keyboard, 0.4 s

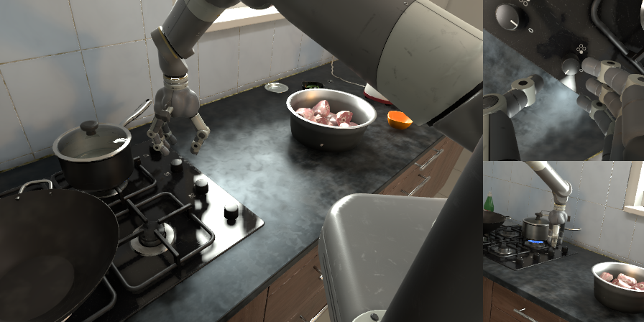R -148 499 764, -1 100 0, -98 -1 20, 60, tips 0 -41 176, 30 33 177, 0 43 178, -30 33 177. Camera 586, 2 58 81, 100 -4 0

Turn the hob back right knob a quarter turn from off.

> d35 r64 w14 x1 index 0 1 0 middle 0 -3 0
